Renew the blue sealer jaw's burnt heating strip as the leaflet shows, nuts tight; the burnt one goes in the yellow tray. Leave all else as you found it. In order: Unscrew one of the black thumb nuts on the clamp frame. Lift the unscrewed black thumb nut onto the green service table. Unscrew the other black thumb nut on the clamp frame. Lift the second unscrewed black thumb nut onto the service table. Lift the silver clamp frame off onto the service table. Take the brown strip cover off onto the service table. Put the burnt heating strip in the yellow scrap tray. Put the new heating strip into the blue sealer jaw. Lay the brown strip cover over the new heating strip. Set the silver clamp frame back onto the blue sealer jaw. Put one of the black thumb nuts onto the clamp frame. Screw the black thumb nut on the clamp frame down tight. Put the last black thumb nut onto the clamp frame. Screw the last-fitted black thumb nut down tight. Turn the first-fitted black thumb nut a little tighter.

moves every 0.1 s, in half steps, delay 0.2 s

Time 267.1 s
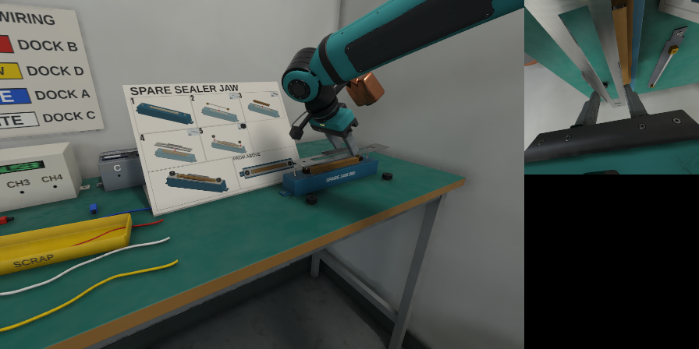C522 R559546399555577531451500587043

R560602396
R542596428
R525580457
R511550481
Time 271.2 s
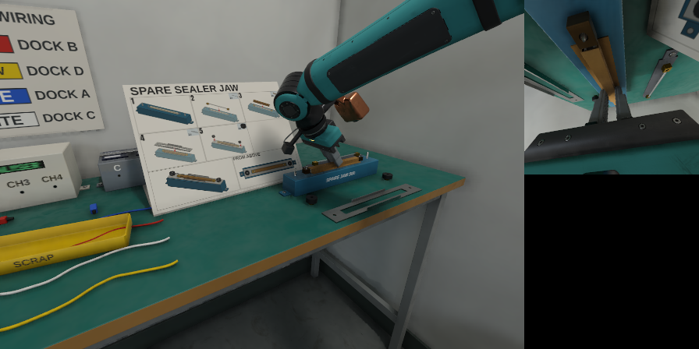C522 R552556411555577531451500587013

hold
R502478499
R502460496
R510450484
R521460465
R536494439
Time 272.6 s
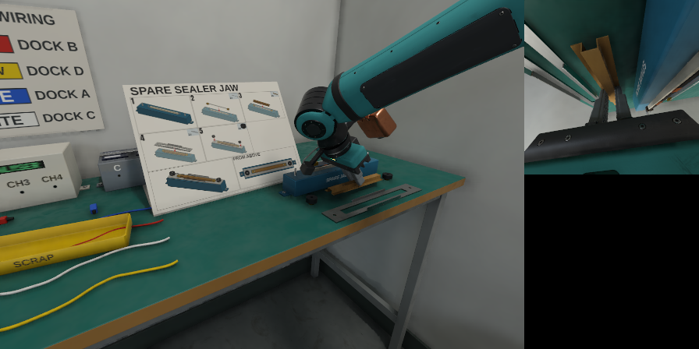C522 R562565394555577531451500587013

hold
hold
hold
hold
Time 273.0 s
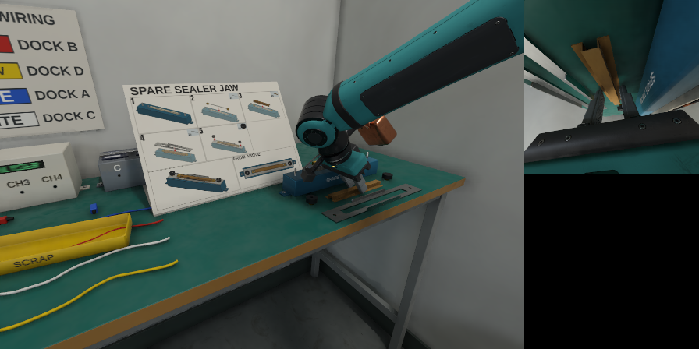C522 R562567394555578531451500587028

R499476498
R494454499
R473428501
R447416504
R411422510
R382436512
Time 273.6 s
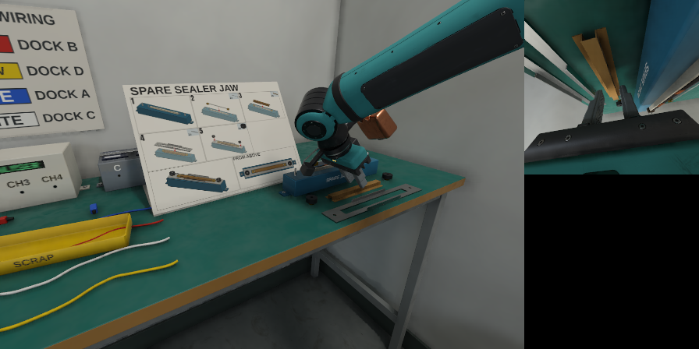C522 R559559394555578531451500587028

R368456513
R365472513
R383484511
R409492508
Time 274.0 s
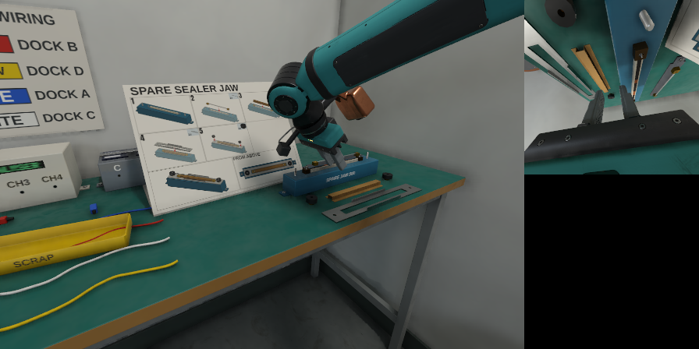C522 R543551396555578531451500587028

R445496505
hold
hold
R499498498
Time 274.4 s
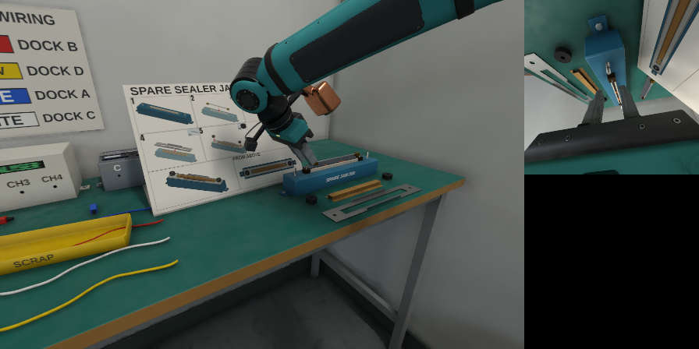C522 R529550398555578531451500587028

hold
hold
hold
R503498500
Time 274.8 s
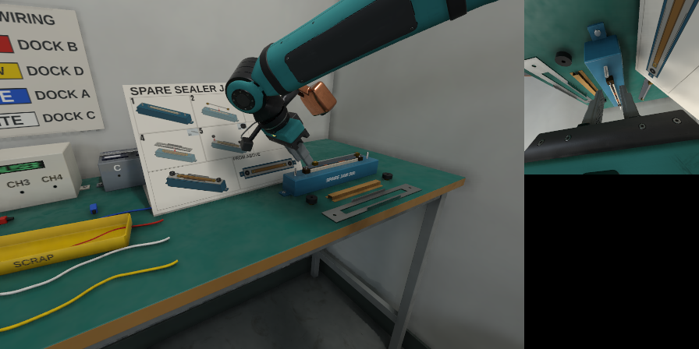C522 R528550398555578531451500587028

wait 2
R511510504
R519522508
R520534509
R515536506
R508528504
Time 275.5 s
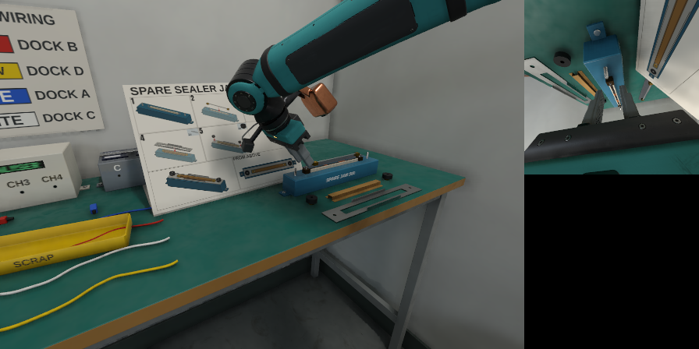C522 R529552398555578531451500587028

hold
R503504500501502502500
hold
hold
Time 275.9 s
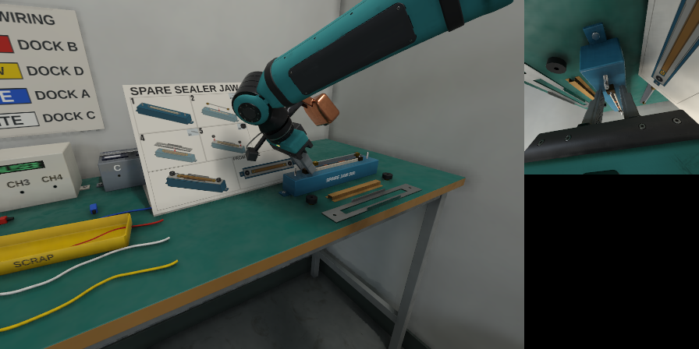C522 R531556399555578531451501587028

R502496499500500500472
hold
hold
R502498499
